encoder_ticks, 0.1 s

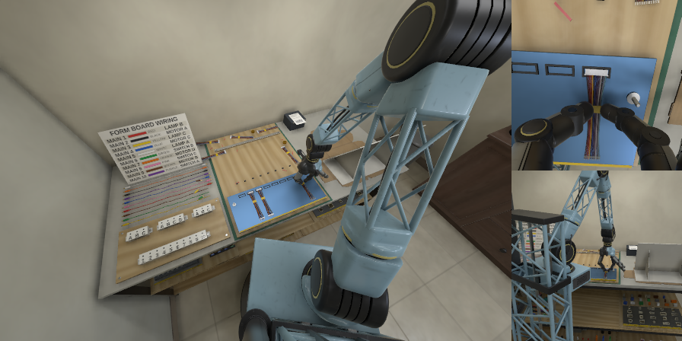R joints 7 30 10 129 -13 23 75, 547 12 45, -2 0 -100, 48 -87 -1, 8, tips 0 -17 176, 30 125 157, 0 15 178, -30 124 157. Torso joints 487. Base. Head 7 54. Camera 13 212 827, 59 7 -81, 12 -99 0
2133,2394,2165,3514,1897,2310,2898,8,0,-17,176,30,125,157,0,15,178,-30,124,157,487,0,0,2048,2125,2659

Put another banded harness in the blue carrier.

2141,2389,2176,3512,1887,2319,2869,8,0,-16,176,30,125,157,0,15,178,-30,125,157,487,0,0,2048,2124,2659
